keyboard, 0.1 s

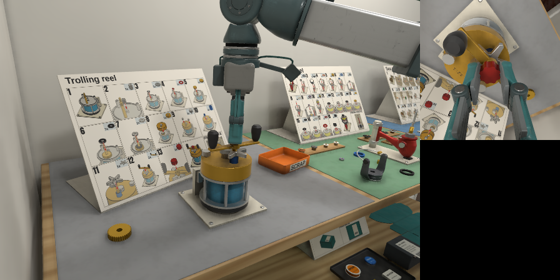R 55 161 524, 0 100 0, -12 0 -99, 24. Base. Camera 336, 1 32 95, 100 -3 0

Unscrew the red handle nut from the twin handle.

> q12 x9
